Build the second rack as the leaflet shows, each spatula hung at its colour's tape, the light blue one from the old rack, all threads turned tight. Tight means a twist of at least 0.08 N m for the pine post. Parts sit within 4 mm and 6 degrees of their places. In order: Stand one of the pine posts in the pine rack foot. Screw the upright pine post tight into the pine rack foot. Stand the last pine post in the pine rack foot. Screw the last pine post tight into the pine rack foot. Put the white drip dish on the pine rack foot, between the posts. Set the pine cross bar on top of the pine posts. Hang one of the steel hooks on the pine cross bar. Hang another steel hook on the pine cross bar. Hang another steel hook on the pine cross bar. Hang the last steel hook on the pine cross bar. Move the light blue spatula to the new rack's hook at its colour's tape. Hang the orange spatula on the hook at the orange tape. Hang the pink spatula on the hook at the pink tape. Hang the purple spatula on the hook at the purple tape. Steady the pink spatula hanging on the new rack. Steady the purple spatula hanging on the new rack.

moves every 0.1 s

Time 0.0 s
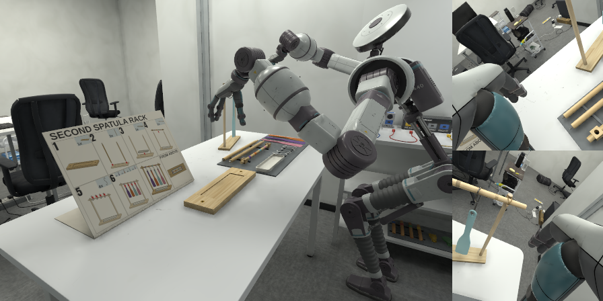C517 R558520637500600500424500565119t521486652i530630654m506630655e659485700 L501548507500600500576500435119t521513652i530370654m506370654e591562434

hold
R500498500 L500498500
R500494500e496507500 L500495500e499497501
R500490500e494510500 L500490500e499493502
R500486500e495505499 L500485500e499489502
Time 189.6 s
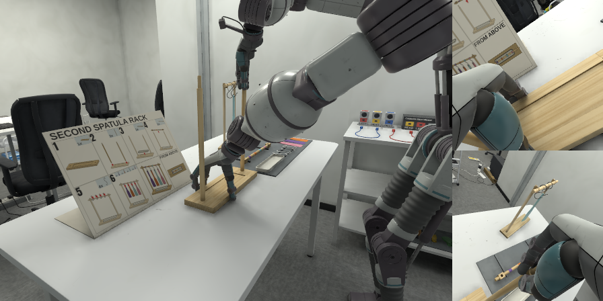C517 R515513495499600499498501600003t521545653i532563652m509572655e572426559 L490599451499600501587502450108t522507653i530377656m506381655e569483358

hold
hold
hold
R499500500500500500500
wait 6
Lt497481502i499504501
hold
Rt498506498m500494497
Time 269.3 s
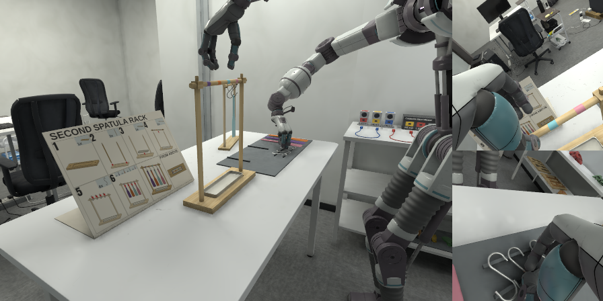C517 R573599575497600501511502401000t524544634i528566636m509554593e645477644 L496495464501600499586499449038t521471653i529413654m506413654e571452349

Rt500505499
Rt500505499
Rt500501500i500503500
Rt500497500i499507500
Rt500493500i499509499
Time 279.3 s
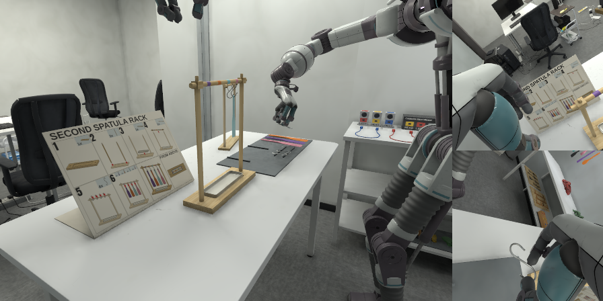C517 R558558533463592488530500405011t524535633i527578635m509555581e636465642 L478470401501600500586498449038t521471653i529413654m506413654e593447331

R485473457497487511500e475500487
R485473458496487511500e474501486
R484473458496486510500e474502485
R483472458496486509500e472503482
R481471459496486509500e472503480
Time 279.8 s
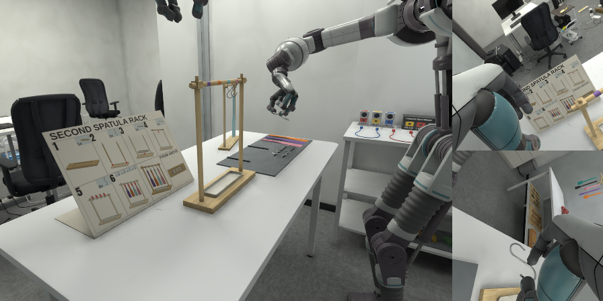C517 R548542509452583472554502416011t524535633i527578635m509555581e622465634 L478470401501600499586498450038t521471653i529413654m506413654e593446331

R481474459496487508500e471505479
R479473459496487508500e470505477
R477473460496487508500e470506475
R476473461496487507500e471507473
R476474461496488506500e471507470
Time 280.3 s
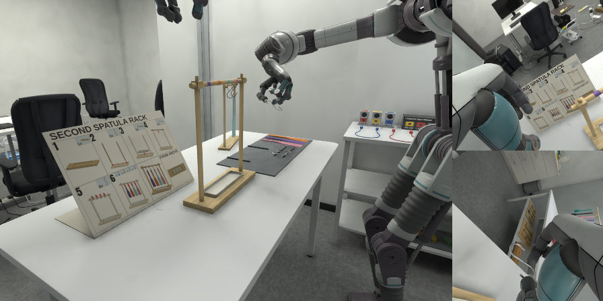C517 R536527487450574454572505431011t524535633i527578635m509555581e605468621 L478470402501600499586498450038t521471653i529413654m506413654e593447331

R475474461495488506500t501504499i500497499e471506468
R473474462495488506500e471506466
R472475462495488506500e471505464
R471475462495489505500e472504461
R470475463496490505500e473503459
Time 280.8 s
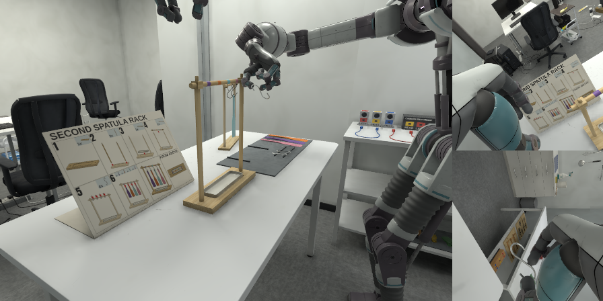C517 R522513465456564437585508449011t525535634i526579636m509555581e589471601 L478470402501600499586498450038t521471653i529413654m506413654e593446332

R469474463496490505500e473501456
R469476463495490504500e474500454
R468476463495490504500e476499451
R467476464495490504500e478496447
R467478467495491504500e480494446
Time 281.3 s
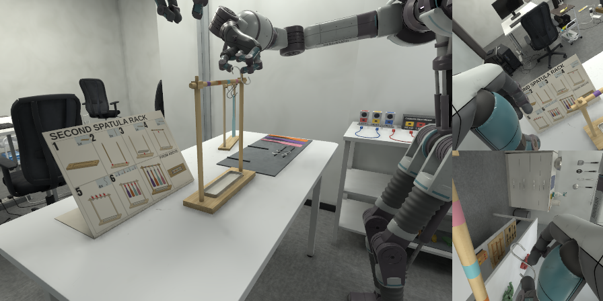C517 R505499445467555423594510466011t525536634i526579636m509555581e575470574 L478470402501600499586498450038t521471653i529413654m506413654e593446331

R467487475496494503500e484495451
R469499486498496502500e489497459
R474508498e494500474
R481511506e498502488
R491508507500501501500
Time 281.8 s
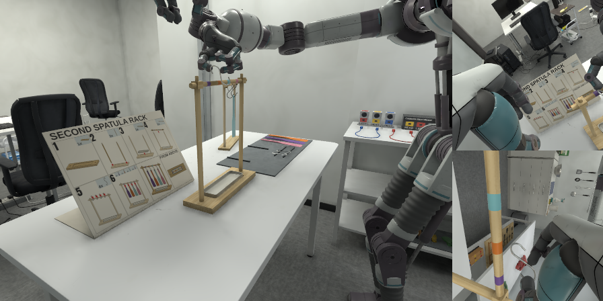C517 R492500441470552420595511472011t525536634i526579636m509555581e570470555 L478471401502600499586498450038t521471653i529413654m506413654e593446331

R498501503
hold
hold
hold
R495503503500499500500
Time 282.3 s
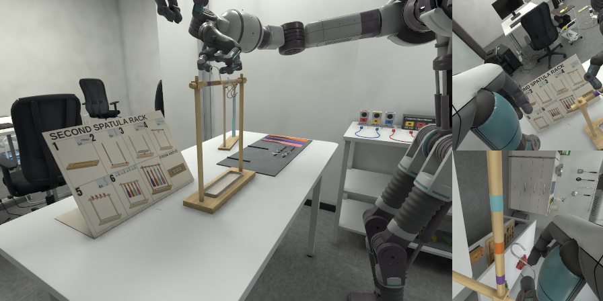C517 R491500441470552420595511472011t525536634i526579636m509555581e570470555 L478470401501600499586498450038t521471653i529413654m506413654e593446331

R491506506500498500500
R490507507500497500500
R491507507500497500500
R493507505500498500500
R496508503
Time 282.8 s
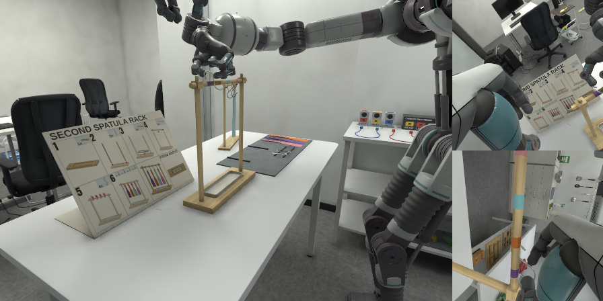C517 R487504444474552418596511476011t525536634i526579636m509555581e569470549 L478470401501600499586498450038t521471653i529413654m506413654e593446331

R498508502
R499508501501500500500
R499508500
R499507500
R499507500
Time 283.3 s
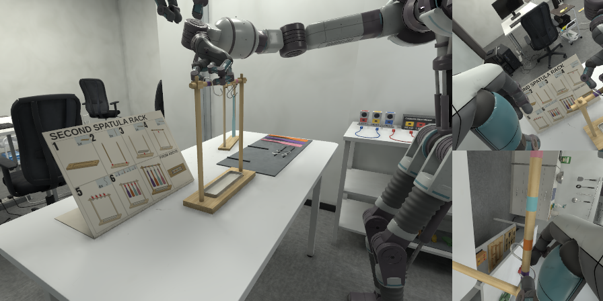C517 R486508445474552419596511476011t525536634i526579636m509555581e570472547 L478470401501600499586498450038t521471653i529413654m506413654e593446331

R500507500e500500499
Re500499500
hold
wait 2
Rt500502499
Rt500501500i500499500
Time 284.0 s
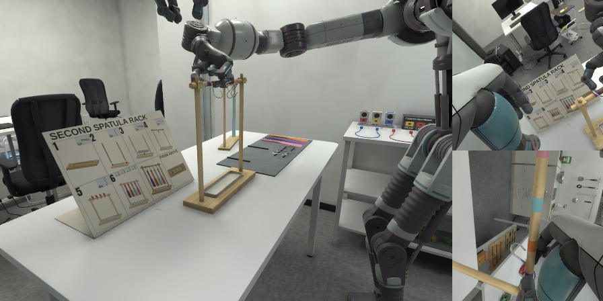C517 R487510445474552419596511476011t525535634i526579636m509555581e570472547 L478470401501600499586498450038t521471653i529413654m506413654e593446331

Rt500499500i500501500
R500500500
Rt500498500i500503500m500500501
Rt500496500i499505500m500499505
Rt500493500i499508500m500500507
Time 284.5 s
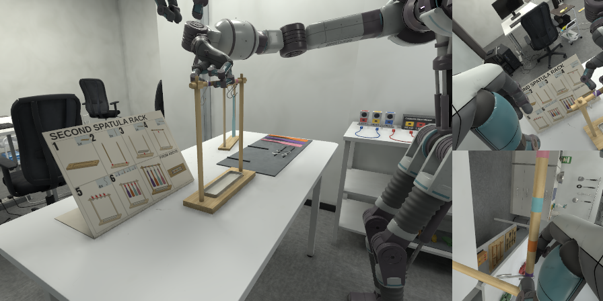C517 R486510445474552419596511476014t525533634i526582636m509555583e570472547 L478470401501600499586498450038t521471653i529413654m506413654e593446331

Rt500495500m500500507
Rm500500506
Rm500500504
Rm500500503
hold
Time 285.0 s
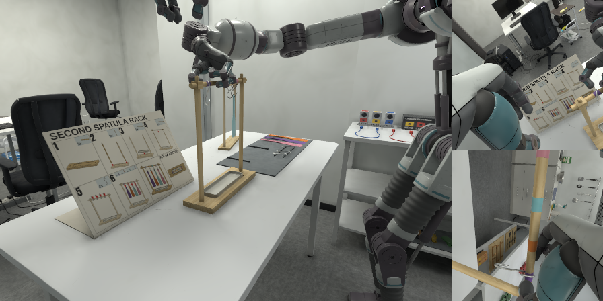C517 R486510445474552419596511476022t524529634i525588636m509554592e570472547 L478470401501600499586498450038t521471653i529413654m506413654e593446331

hold
R501498503
R502496507
R502495509
R502495509
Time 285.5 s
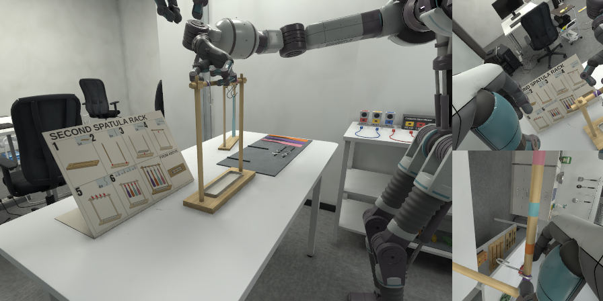C517 R487508447474552419596511476022t524528634i525588636m509554593e570472550 L478470401501600499586498450038t521471653i529413654m506413654e593446331

R502495508
R502495507
R502497504
hold
hold
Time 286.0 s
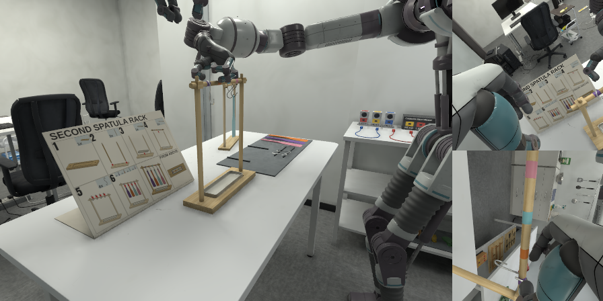C517 R488506450474552419596511476022t524528634i525588636m509554593e571472554 L478470401501600499586498450038t521471653i529413654m506413654e593446331

hold
hold
hold
hold
hold
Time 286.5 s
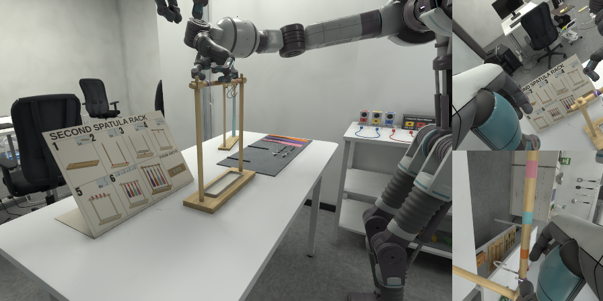C517 R488506450474552419596511476022t524528634i525588636m509554593e570472554 L478470401501600499586498450038t521471653i529413654m506413654e593446331

hold
hold
hold
hold
hold
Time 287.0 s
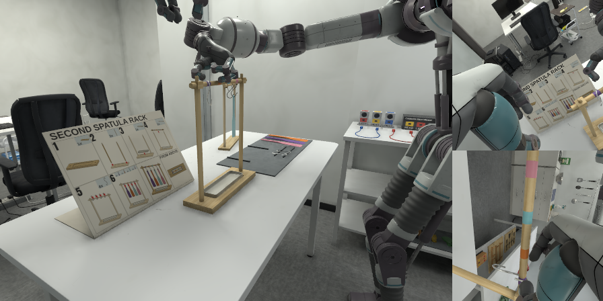C517 R488506450474552419596511476022t524528634i525588636m509554593e570472554 L478470401501600499586498450038t521471653i529413654m506413654e593446331

hold
hold
hold
hold
hold
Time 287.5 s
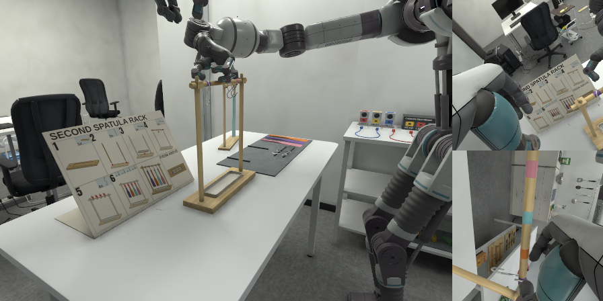C517 R488506450474552419596511476022t524528634i525588636m509554593e570472554 L478470401501600499586498450038t521471653i529413654m506413654e593446331

hold
hold
hold
hold
hold
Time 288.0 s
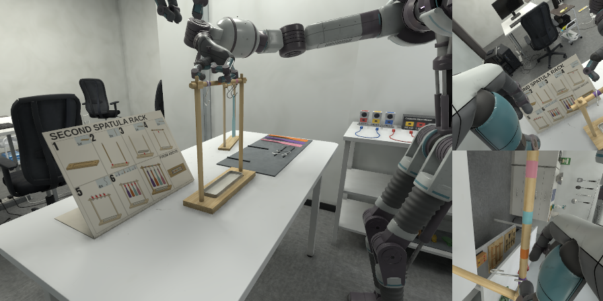C517 R488506450474552419596511476022t524528634i525588636m509554593e570472554 L478470401501600499586498450038t521471653i529413654m506413654e593446331

hold
hold
hold
hold
hold
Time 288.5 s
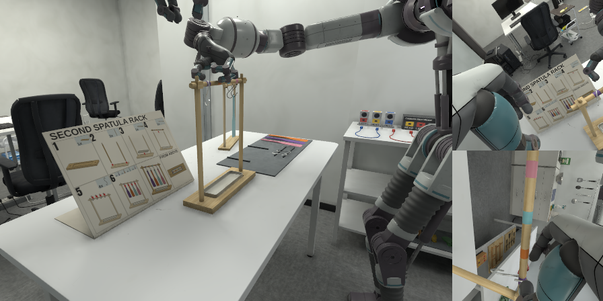C517 R488506450474552419596511476022t524528634i525588636m509554593e570472554 L478470401501600499586498450038t521471653i529413654m506413654e593446331

R503491511e501495513
R507480523e504491527
R513472534499500498500e507491538
R518471539499501495500e510493542
R521474542499502491500e513497544
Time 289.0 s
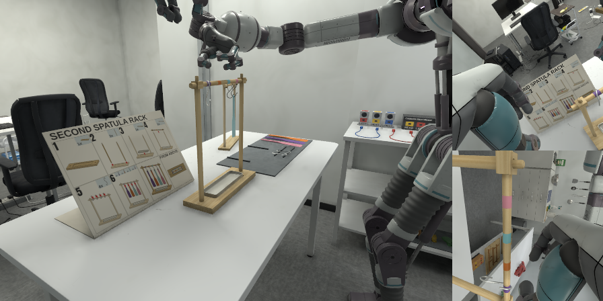C517 R493496463474553419596508475022t525528634i525588636m509554593e573469569 L478471401502600499586498450038t521471653i529413654m506413654e593446331

R523476542499503489500e515498544
R525484544499504487500e518508541
R525491546500504486500e521515538
R525499548502504486500e522513537
R524507547504505486500e523508537
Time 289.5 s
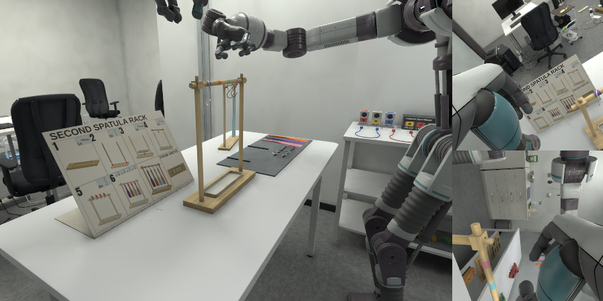C517 R506489487480559422593487466022t525528634i525588636m509554593e584472592 L478470401501600499586498450038t521471653i529413654m506413654e593446331

R523513545505506486500e524505537
R523519543507507486500e525504535
R522526541508507487500e525505532
R520528539508507488500e525503529
R520531536509508489500e524504527
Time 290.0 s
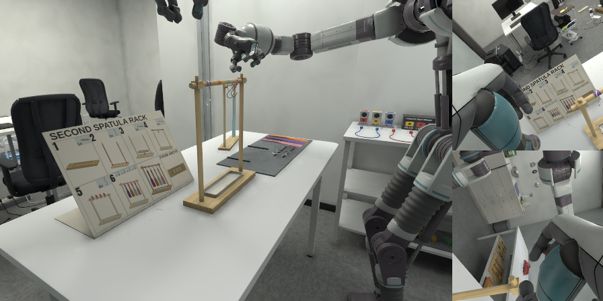C517 R519501510485572433582472451022t525528634i525588636m509554593e598474611 L478470402501600499586498450038t521471653i529413654m506413654e593446331

R520533535509508490500e524504525
R520536533509508491500e524504523
R519536531509508491500e524503521
R520538529510509491500e523503520
R520539529510509492500e523502519
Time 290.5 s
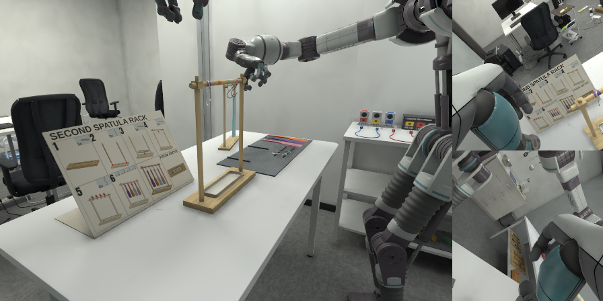C517 R529521529488585448568469433022t525528634i525588636m509554593e611476623 L478470401501600499586498450038t521471653i529413654m506413654e593446331

R521539527510509493500e523502518
R521540526510509493500e523502516
R521541525510510493500e522503515
R521540525511510494500e522502514
R522541524511510494500e522502514
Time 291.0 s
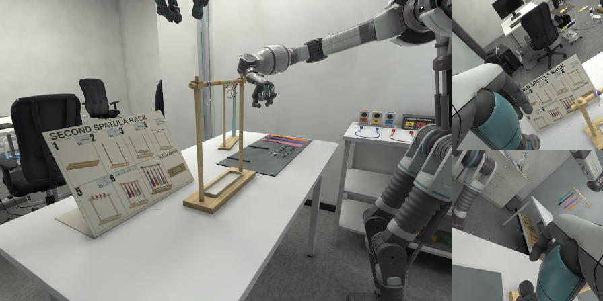C517 R541543544492594467550475417022t525528634i525588636m509554593e623478632 L478471402501600499586498450038t521471653i529413654m506413654e593446331

R523540523510510494500e522502513
R524541523510510495500e522503512
R524540522510510496500e522502511
R525540521509511496500e522502510
R526541521509511496500e521502509
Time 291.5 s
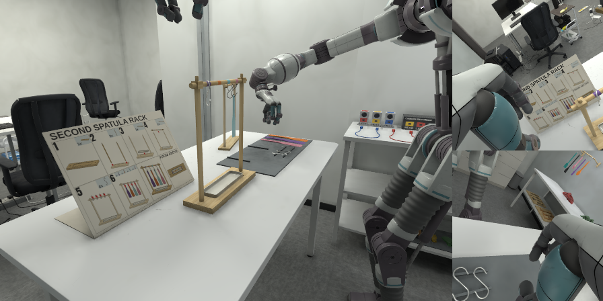C517 R554566557497599486531488406022t525528634i525588636m509554593e635479638 L478470401501600499586498450038t521471653i529413654m506413654e593446331

R526541520510510497500e519503508
R524541517509509498500e516505506
R517540513506506498500e510509502
R510537508504504499500e503512498
R504532503e499512496
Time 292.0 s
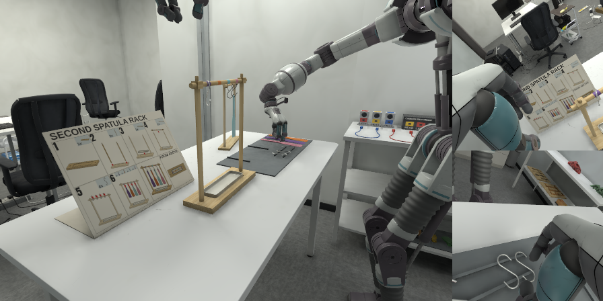C517 R565588566500600500516500401022t525528634i525588636m509554593e642483640 L478470401501600499586498450038t521471653i529413654m506413654e593446331

R502526500e497511495
R500514500
hold
hold
hold
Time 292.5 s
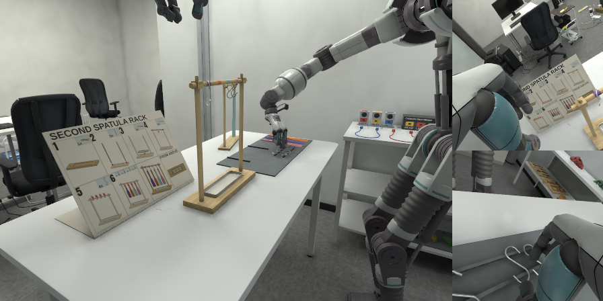C517 R565595566500600500516500401022t525528634i525588636m509554593e641486639 L478470401501600499586498450038t521471653i529413654m506413654e593446331

hold
R500502500
R501505499
R501506498500501500500
R501505499
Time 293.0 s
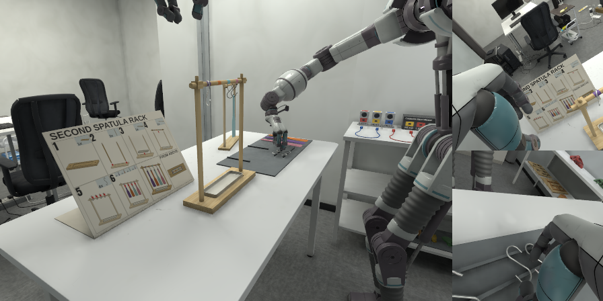C517 R566597565500600500515500401022t525528634i525588636m509554593e641487639 L478471401501600499586498450038t521471653i529413654m506413654e593446331

R501504499499501500500
R501505499
R501506499
R500506499
R500506500
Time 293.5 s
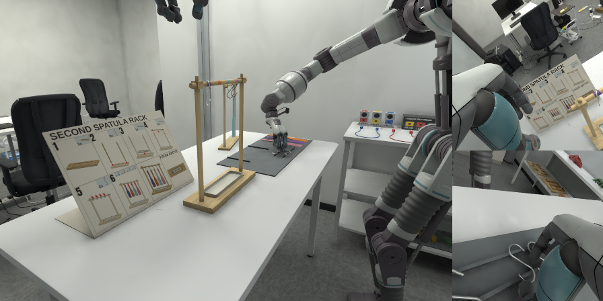C517 R566600565500600500515500401022t525528634i525588636m509554593e641489638 L478470401501600499586498450038t521471653i529413654m506413654e593446331

R500505500
R500505500
R500505500
R500500500
Ri500501500
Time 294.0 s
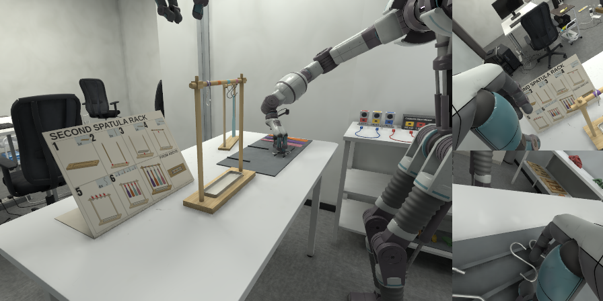C517 R566601565500600499515499401022t525528634i525587635m509554593e641490638 L478471401502600499586498450038t521471653i529413654m506413654e593446331

hold
R500499500
hold
hold
R500497500
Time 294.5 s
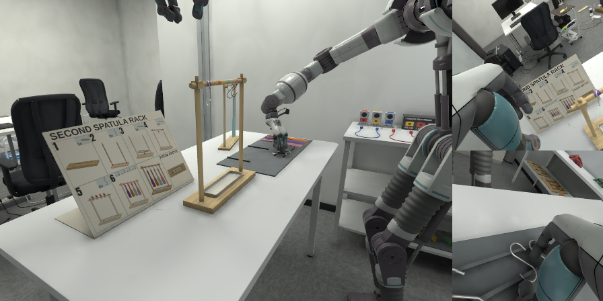C517 R566600565500600500515500401022t525528634i525588635m509554593e641490638 L478470401501600499586498450038t521471653i529413654m506413654e593446331

R500495500
hold
R500499500
hold
hold
R500502500
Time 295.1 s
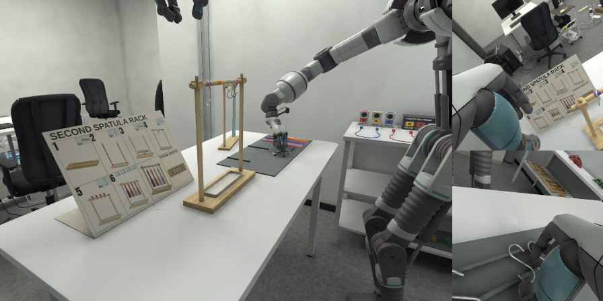C517 R566599565500600500515500401022t525528634i525588635m509554593e641489638 L478470401501600499586498450038t521471653i529413654m506413654e593446331

R500503500
hold
hold
hold
Rt499504499i500497500
Rt499505500i500495501
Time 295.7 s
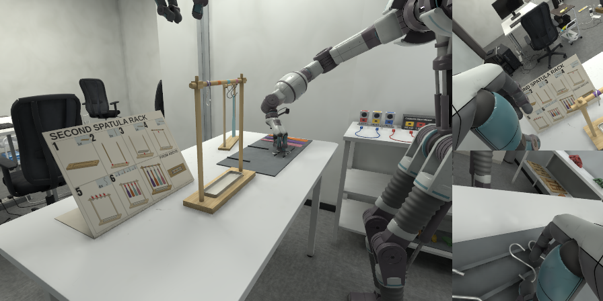C517 R566600565500600500515500401020t524530633i525586635m509554593e641490638 L478470401501600499586498450038t521471653i529413654m506413654e593446331

Rt500505500
Ri500495500
Ri501494500
Rt500501500i501494500
Rt500502500i501495500
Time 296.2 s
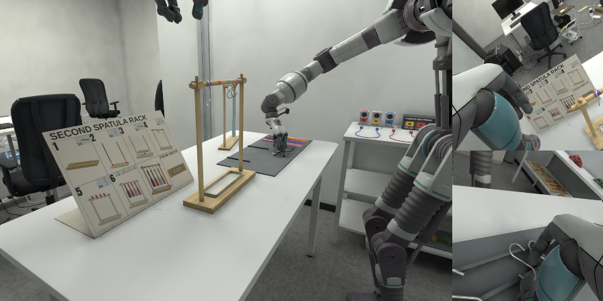C517 R566600565500600500515500401012t524534634i526578636m509554593e641490638 L478470401501600499586498450038t521471653i529413654m506413654e593446331

Rt500499499i500499499
Rt500501498i500498498m500500498
Rt500503498i500497498m500499496
hold
Rm500500496
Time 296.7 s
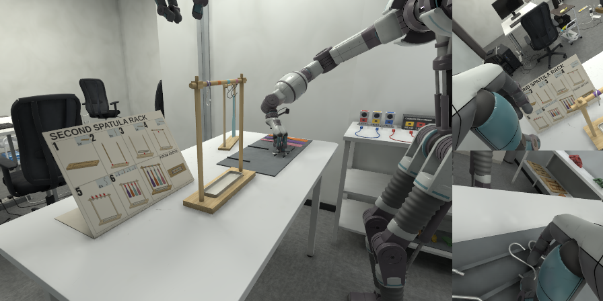C517 R566600565500600500515500401011t524535633i526578635m509554589e641490638 L478470401501600499586498450038t521471653i529413654m506413654e593446331

Rt500502499m500500496
Ri501496498m500500496
Rm500500496
R500498500
R500495500m500501497
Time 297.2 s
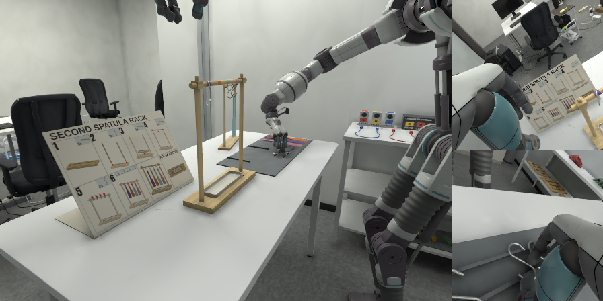C517 R566599565500600500515500401010t524535633i527578635m509554583e641490638 L478470401501600499586498450038t521471653i529413654m506413654e593446331

R500492500
R500491500t500502500i500497500m500501498
R500486500t500502500
R500483500t500502501i500500502m500499512
R500489500t500505501i500497502
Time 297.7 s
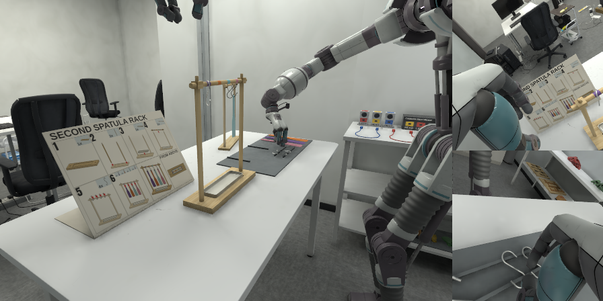C517 R566592565500600500515500401005t524538633i527574635m509554588e643487640 L478470401501600499586498450038t521471653i529413654m506413654e593446331

Ri501496501
Rt500505500i501495500
Rt500504500i501494500
R500500500t500504500 L500500500
Rt500499500i499506500
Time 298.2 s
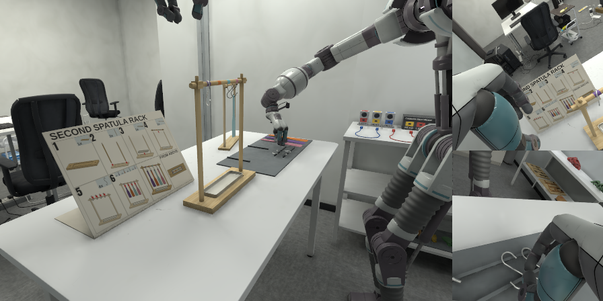C517 R566592565500600500515500401000t524545634i528566636m509554593e643487640 L478471402501600499586498450038t521471653i529413654m506413654e593446331

Rt500494500i498512500
Rt500491500i498514500
Rt500489501i499512499
Rt500489501i499510499
hold
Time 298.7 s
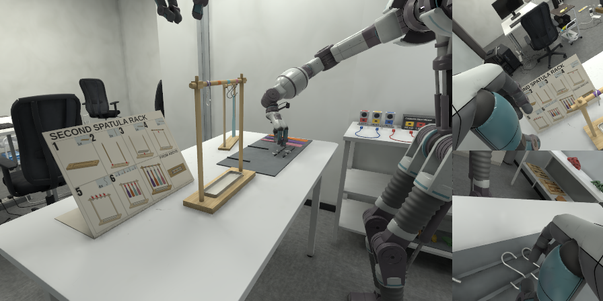C517 R566592565500600500515500401019t524531634i526586635m509554593e643487640 L478471401501600499586498450038t521471653i529413654m506413654e593446331

Rt500496499
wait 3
R500501500
R500502501
R500504501500499500500
R500505502
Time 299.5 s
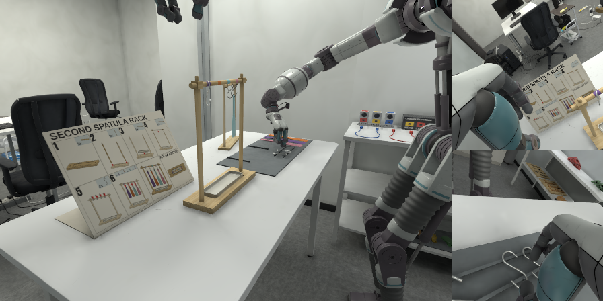C517 R566593565500600500515500401022t524529633i525587635m509554593e643487640 L478470401501600499586498450038t521471653i529413654m506413654e593446331

R500505502501499499500
R500505502501499499500
R500504501
hold
hold
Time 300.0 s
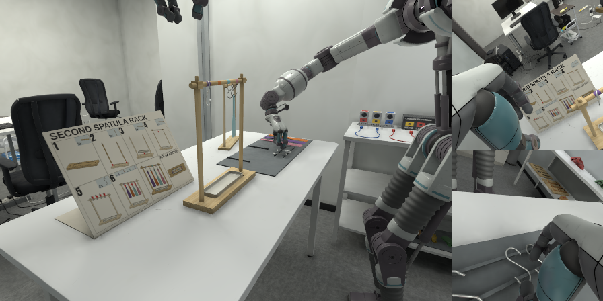C517 R566595566501600500516500401022t524529633i525587635m509554593e642488639 L478471401501600499586498450038t521471653i529413654m506413654e593446331

R500500500
R500502500
R500504500
R500506501500499500500
R500506501
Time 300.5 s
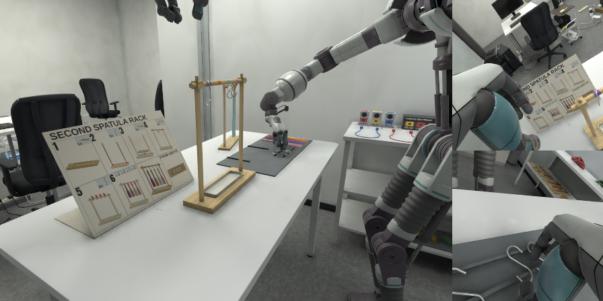C517 R566597566501600500517500401022t524529633i525587635m509554593e642489638 L478471401501600499586498450038t521471653i529413654m506413654e593446331

R500506500
R500505500 L500500500
R500505500
R500505500
R500506500
